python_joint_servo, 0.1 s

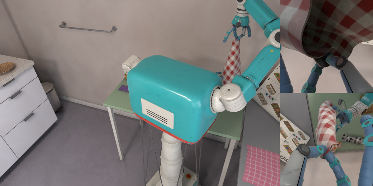R joints 113 42 -63 73 113 -115 7, 447 -121 557, -1 0 -100, 55 83 -1, 0, tips 0 -8 121, 75 0 122, 0 3 119, -75 0 122. L joints 14 -8 -27 82 138 -31 -97, 469 -86 283, 50 -72 49, -22 -65 -72, 0, tips 0 3 125, 96 0 108, 0 -10 125, -92 0 112. Torso joints 545. Base. Camera -696 -468 1095, 55 55 -62, 65 -75 -9
right.servo_j([1.970, 0.726, -1.100, 1.266, 1.965, -2.007, 0.116])
right.gripper.move(0.000)
right.move_thumb(0.000, -0.008, 0.121)
right.move_index(0.075, 0.000, 0.122)
right.move_middle(0.000, 0.003, 0.119)
right.move_ring(-0.075, 0.000, 0.122)
left.servo_j([0.247, -0.138, -0.475, 1.439, 2.407, -0.534, -1.695])
left.gripper.move(0.000)
left.move_thumb(0.000, 0.003, 0.125)
left.move_index(0.096, 0.000, 0.108)
left.move_middle(0.000, -0.010, 0.125)
left.move_ring(-0.092, 0.000, 0.112)
torso.move(0.545)
base.move(0.000, 0.000, 0.000)

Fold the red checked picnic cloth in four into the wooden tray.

right.move_thumb(0.000, 0.019, 0.097)
right.move_index(0.076, 0.000, 0.122)
right.move_middle(0.000, -0.029, 0.084)
left.servo_j([0.247, -0.138, -0.474, 1.438, 2.407, -0.535, -1.696])
left.move_thumb(0.000, -0.001, 0.124)
left.move_index(0.096, 0.000, 0.109)
left.move_middle(0.000, 0.000, 0.125)
left.move_ring(-0.095, 0.000, 0.109)
